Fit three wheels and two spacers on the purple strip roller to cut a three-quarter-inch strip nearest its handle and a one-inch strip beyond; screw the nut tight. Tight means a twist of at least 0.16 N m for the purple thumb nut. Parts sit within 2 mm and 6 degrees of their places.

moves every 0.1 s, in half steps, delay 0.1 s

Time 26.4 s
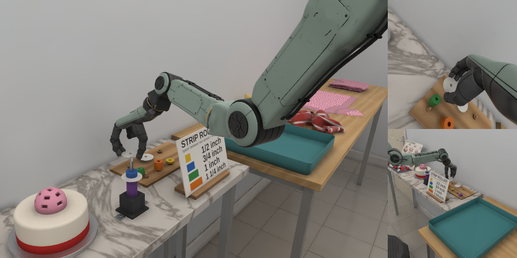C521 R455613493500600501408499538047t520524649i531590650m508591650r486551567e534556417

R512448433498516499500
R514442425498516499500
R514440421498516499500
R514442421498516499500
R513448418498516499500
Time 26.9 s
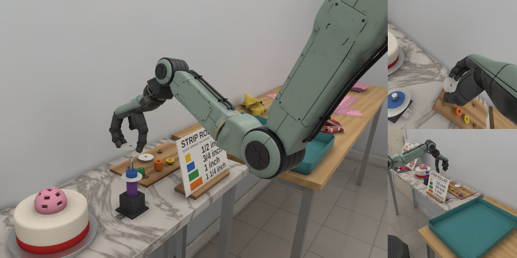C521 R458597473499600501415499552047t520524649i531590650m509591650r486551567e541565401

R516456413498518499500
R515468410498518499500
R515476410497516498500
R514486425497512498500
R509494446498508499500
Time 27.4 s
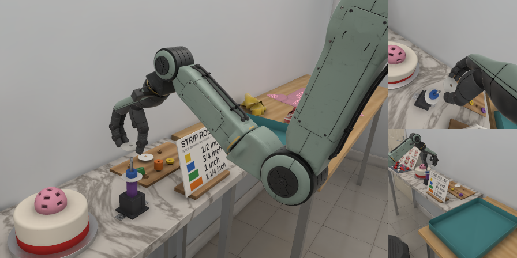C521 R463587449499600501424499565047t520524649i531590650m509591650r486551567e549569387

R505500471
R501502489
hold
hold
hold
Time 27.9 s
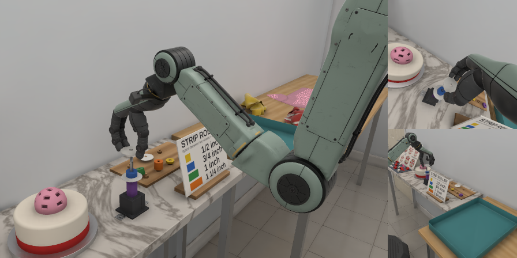C521 R464588444500600500426500567047t520524649i531590650m509591650r486551567e552570383

R501510498
R502522497
R502526497
R501526498
R500534500
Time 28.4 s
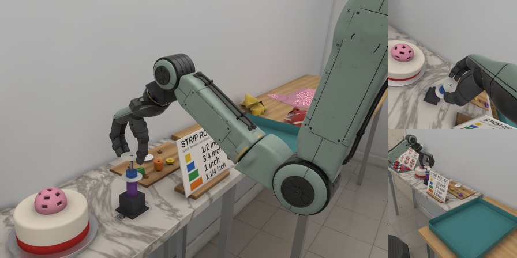C521 R464592443500600500426500567047t520524649i531590650m509591650r486551567e553571381

R500540500t500507499i500498500m500495499
R500536500t500502500i500499500m500498500
R500530500t500499500i500501500m500501500
R500518500
Rt500499500i500501500m500501500
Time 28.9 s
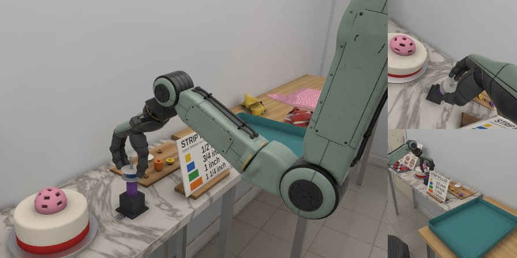C521 R464601443500600500426500567050t520523649i531591650m509592650r486551567e556571379

Ri500502500m500501500
Rt500498500i500503500m500503500
Rt500498500i500502500
Ri499500500m500501500
Rt500498500i500499500m500499500r500498504
Rt500498500r500497507
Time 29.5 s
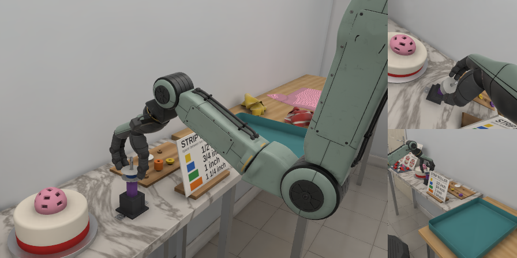C521 R464601443500600500426500567055t519521649i531594650m509595650r486551567e556571379

Rr500498509
Ri500501500r500499507
Rr500500505
Rr500500503
R500496500t500498500i500502500m500501500r500500502
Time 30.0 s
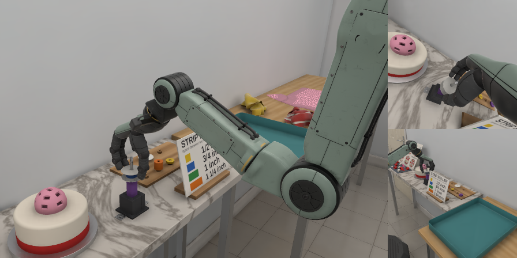C521 R464601443500600500426500567056t519519649i531594650m509594650r487548577e556571379

R500478500t500497500i500503500m500503500
R501458503501502498500t500497500r500500501
R498440520497508494500
R493436542492514489500
R489468569492518486500
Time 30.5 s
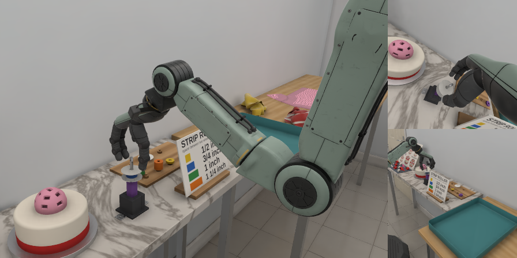C521 R464593445501600500427501569061t519516649i531596650m509597650r487548580e552570382

R488508587491522483500
R491536591492522482500
R489550585493520484500t500503500i500498500m500498500
R489558581494520485500t500506500i500495500m500495500
R490558577496520486500
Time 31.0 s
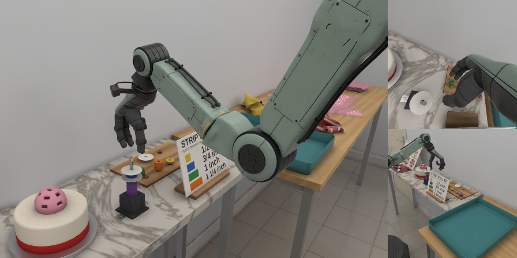C521 R462595466515598489443518580061t519516649i531596650m509596650r487548580e535563399

R493556570496520486500t500505500i500495500m500495500
R493552562495518488500t500504500i500496500m500495500
R494544556498514492500t500504500i500496500m500495500
R496534544500508496500t500501500i500500501m500499500
R497524526502504497500t500505499i500498500m500498499r500500498
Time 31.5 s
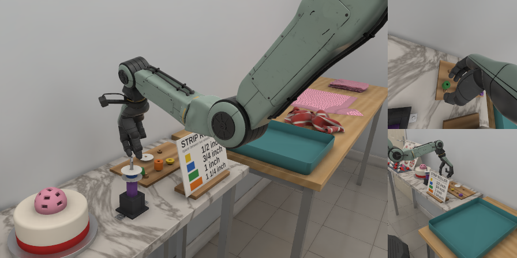C521 R460610485525595479461529587046t519524649i531589650m509588650r487548580e524553413

R499512511t500501500i500498500m500499500r500500501
R498502503t500502500m500498500r500500499
Rt500499500m500500501r500500501
hold
Rt500499500
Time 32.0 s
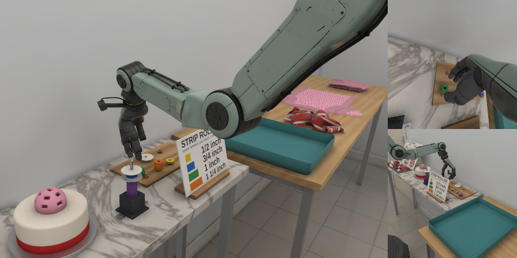C521 R460613488526594479463530588041t519526649i531587650m509586650r487548579e522551416

hold
hold
R503516499
R507532499502500501500
R510540499
R508538498503500499500t500501500i500499500m500498500
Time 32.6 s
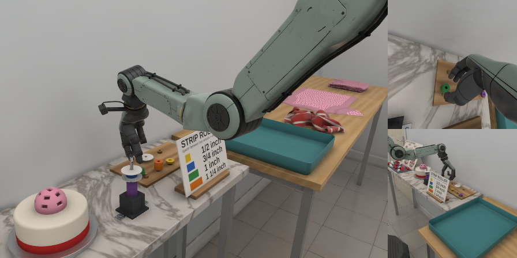C521 R460616488526594480463529588042t519525649i531587650m509587650r487548580e522552415

R509534496t500505500i500495500m500494500
R507528495t500508500i500492500m500491500
R505516496t500511500i500490500m500489500
R501504498t500511500i500489500m500494500
Rt500503500i500495500m500494499
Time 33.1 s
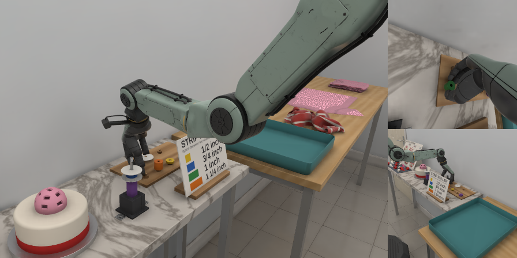C521 R462625487526595481463528588027t519533649i531579650m509578650r487548580e524553414

Rt500500499i500500499m500497499
R500502500t501505498i499499499m499496498r500500499
Rt501510497i499497499m499496498r500500496
Rt501511497m499495498
Ri500496499r500500496
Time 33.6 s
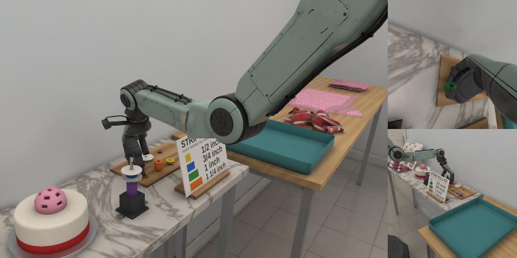C521 R462625487526595481463528588022t519534648i530576650m508575650r487548578e524553414

R500496500t501510498r500500497
R495482504r500500497
R491464504501500503500r500501497
R492444489503500506500r500501497
R497436469507500508500
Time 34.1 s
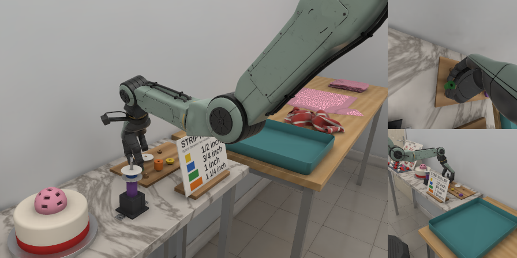C521 R461621488525595481462527589021t520535648i531576650m508575650r487549573e524553414

R500434454509500509500r500501497
R505436441507500508500
R506438435506500510500
R507438430508500511500t500509498r500501498
R509436425508500511500
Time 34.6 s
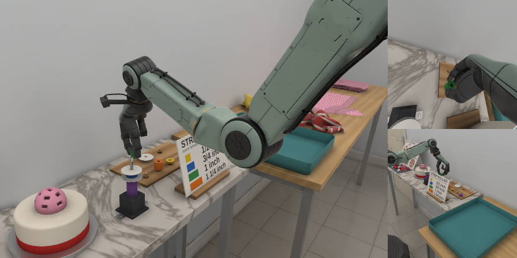C521 R461603475516598489460517590021t520535648i531576650m508575650r486550569e532561402

R509438418508500511500
R507446413508500511500
R508460411508500511500
R507474417506500510500
R506488435503500506500
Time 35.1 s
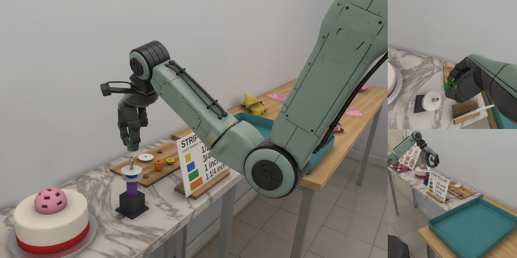C521 R463587453504600498459503591021t519535648i531576650m508575650r486551567e542568387

R504496459501500503500
R501500482499500502500
hold
hold
hold
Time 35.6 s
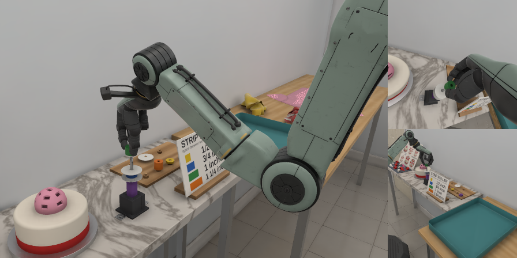C521 R464586444500600501459499591021t519535648i531576650m508575650r486551567e547570382

hold
R500512500
R500524500
R502532501
R502536501t500507498m500496499
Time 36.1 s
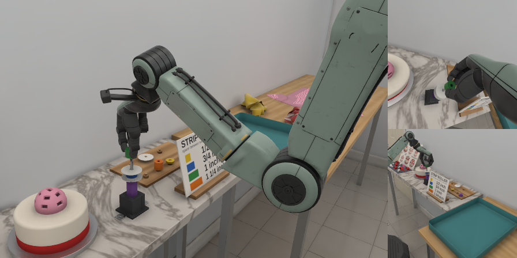C521 R464588444500600500459500591021t519535648i531576650m508575650r486551567e548570382

R500538500t500502500i500499500m500499500
R500534500t500499500i500501500m500501500
R500520500
Rt500499500i500501500m500501500
Ri500501500m500501500
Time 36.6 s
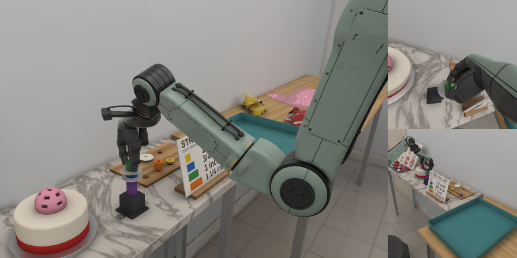C521 R464597444500600500459500591024t519533649i531576650m508576650r486551567e551570380

Rt500497500i500503500m500504500
Rt500496500i500504500
Rt500497500i500503500
Rt501500500i500502500m500502500r500498504
Rr500497507
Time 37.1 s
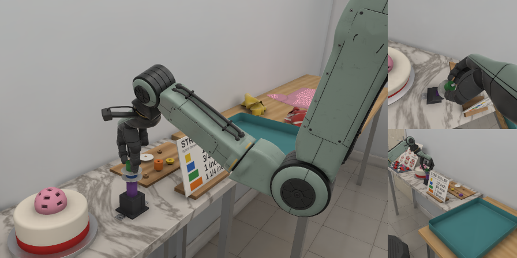C521 R464597444500600500459500591032t519530649i531581650m508580650r486551567e551570380

Rr500498509
Rr500499507
Rr500500505
Rr500500503
R500496500t500499500i500502500m500502500
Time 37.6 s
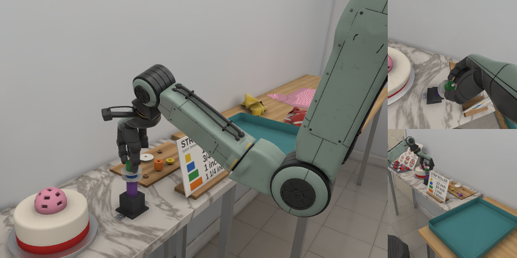C521 R464597444500600500459500591032t520531649i531581650m508582650r487548578e551570380

R500474500t500495500i500505500m500505500
R500454509t500492500i500509500m500508500
R501456544t500489500i500510500m500510500
R500470582t500489500i500511500m500511500
R500496603t500490500i499509500m500509500
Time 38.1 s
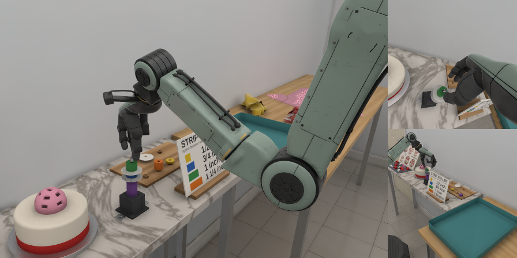C521 R464589450500600500459500591051t520521649i531591650m508591650r486548579e548569383

R502518608t500494500
R503532607
R501542601502502501500i500501500
R501552597
R502556595
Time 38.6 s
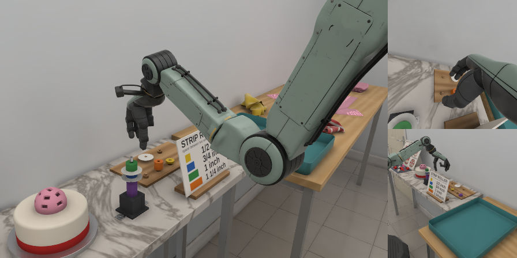C521 R464596479500600499460501591066t519514649i530599650m508598650r486548579e540565396

R502558595
R502558595
R501556590
R499552584
R501542569
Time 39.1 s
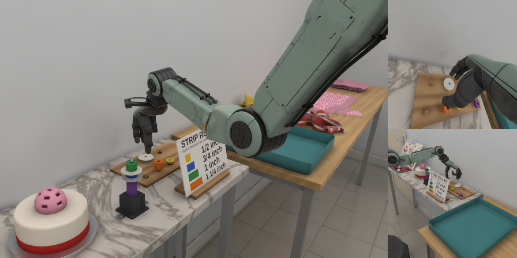C521 R464611505500600499460501592066t519514649i530599650m508598650r486548579e535559411

R501532551
R500520525
R500508509
hold
hold
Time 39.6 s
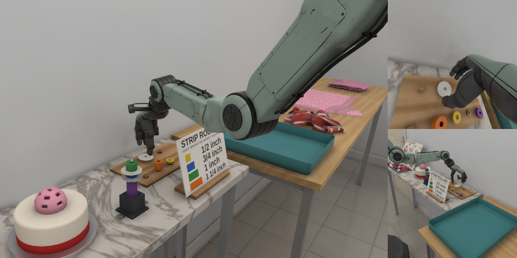C521 R464617515500600500460500592066t519514649i530599650m508598650r486548579e531553420

hold
hold
R498512499
R498526499
R501534498
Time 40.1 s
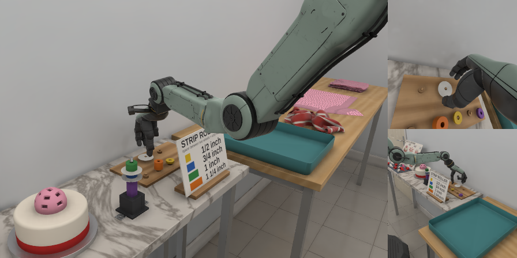C521 R464619515500600500460500592066t519514649i530599650m508598650r486548579e531553420

R500534500t500502500i500498500m500498500
R500532500t500501500i501500500m500499500
R500524500t500505500i500498500m500497499r500500499
R501514498t500501500m500498500r500500501
R501506498t500501500i500499500m500499500
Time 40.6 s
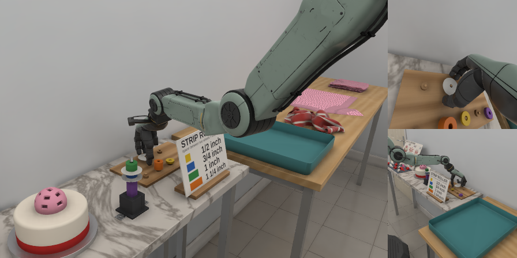C521 R464627515500600500460500592063t519515649i531598650m508596650r486548579e530552421

Rt500505500i500497500m500498500r500500499
Rt501510499i500496499m500496499r500500496
Rt501511499i500495499m500495499
Rt501512499i500496500m500495499r500500496
Rt501511499i500496500m500496500r500500497
